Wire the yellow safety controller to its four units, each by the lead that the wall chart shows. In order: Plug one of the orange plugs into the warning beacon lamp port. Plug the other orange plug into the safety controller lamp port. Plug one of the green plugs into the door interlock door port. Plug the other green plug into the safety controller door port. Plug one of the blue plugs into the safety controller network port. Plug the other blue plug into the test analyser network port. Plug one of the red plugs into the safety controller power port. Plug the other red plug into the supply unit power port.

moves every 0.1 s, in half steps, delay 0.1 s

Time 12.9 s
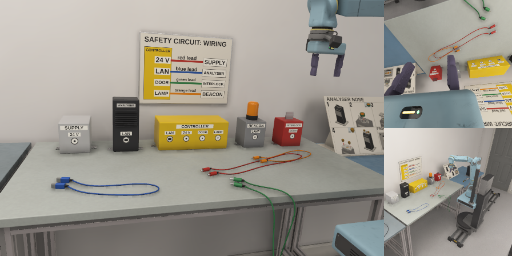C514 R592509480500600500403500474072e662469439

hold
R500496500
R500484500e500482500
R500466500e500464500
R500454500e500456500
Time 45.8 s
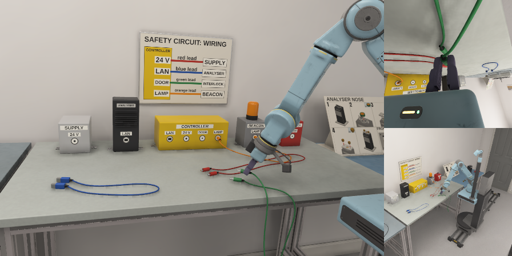C514 R549587477459590516463500407011e607471453

R563478575500520500500
R569484582499520498500
R569486582499520498500
R571488581500522500500
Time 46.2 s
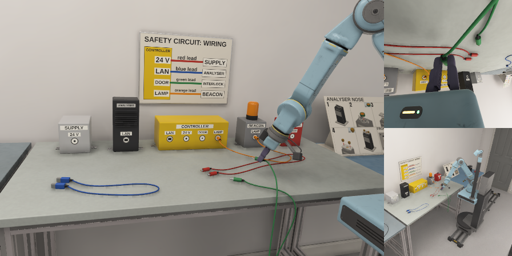C514 R563582494462590522450500413011e617466461

R571490581500522500500
R571488582500522500500
R569488582500522500500
R568488580500522500500
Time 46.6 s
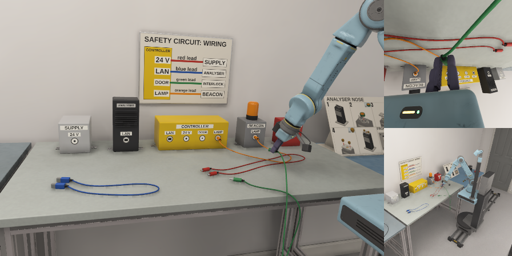C514 R579580512466590527436499423011e627463470

R569488582502522499500
R570488583502522499500
R571490582500522500500
R571490582500522500500
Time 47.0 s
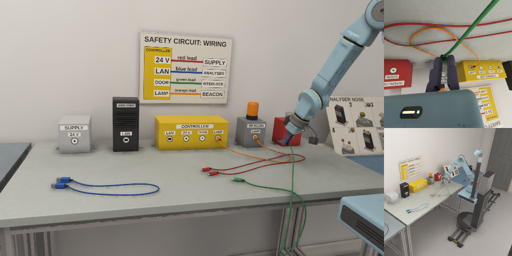C514 R594577529471590533424500435011e636463477

R571488581500522500500
R568488580500520500500
R571488582500522500500
R569490582500522500500
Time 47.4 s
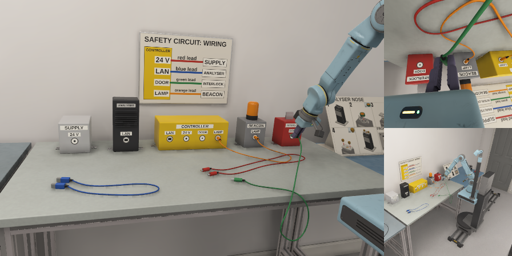C514 R609575547477590537415500448011e645463484

R563492580502522499500
R556494579502522499500
R540498574500522500500
R525502566500522500500
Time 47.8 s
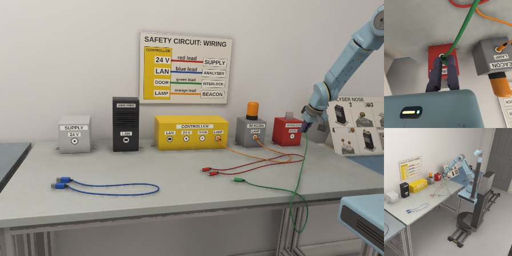C514 R623573565484590541407500463011e649466490

R509504547500516500500
R500504527502510499500
R497502513502506499500
hold
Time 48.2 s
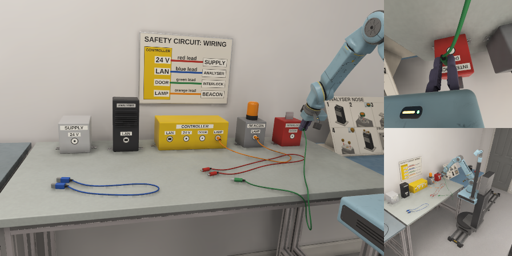C514 R625574573488590542404500473011e646471495

R500500500
hold
R500500500
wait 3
R498516501
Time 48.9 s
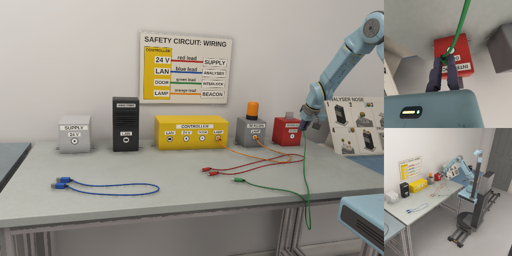C514 R624574574488590542404500473011e645471495

R494532501
R492546502
R492546502
R492538506
